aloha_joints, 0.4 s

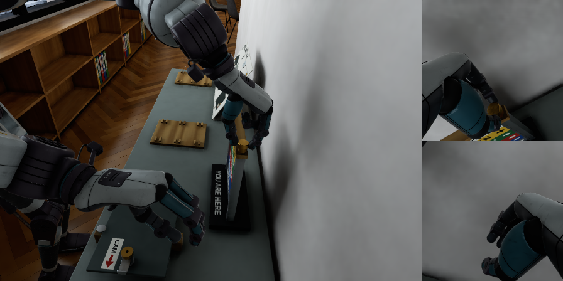R joints 15 105 -40 122 -24 -56 133, 579 -624 275, 59 -27 -76, 69 -32 65, 29, tips 21 33 153, 30 83 154, 6 83 155. L joints 104 -16 -94 59 57 -72 71, 735 -419 307, -1 0 -100, -98 19 1, 9, tips 18 -38 153, 26 -79 156, 9 -56 87. Torso joints 532. Base. Camera 554 -896 663, 17 79 -58, 98 -16 7
[1.816, -0.287, -1.637, 1.030, 0.993, -1.261, 1.241, 0.07, 0.018, -0.038, 0.153, 0.026, -0.079, 0.156, 0.009, -0.056, 0.087, 0.257, 1.833, -0.704, 2.138, -0.422, -0.981, 2.316, 0.25, 0.021, 0.033, 0.153, 0.030, 0.083, 0.154, 0.006, 0.083, 0.155, 0.532, 0.000, 0.000, 0.000]

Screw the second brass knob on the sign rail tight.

[1.816, -0.287, -1.637, 1.030, 0.993, -1.260, 1.240, 0.00, 0.011, -0.054, 0.151, 0.034, -0.064, 0.153, 0.009, -0.056, 0.086, 0.257, 1.832, -0.702, 2.138, -0.421, -0.981, 2.314, 0.24, 0.022, 0.033, 0.153, 0.030, 0.083, 0.154, 0.006, 0.083, 0.155, 0.532, 0.000, 0.000, 0.000]
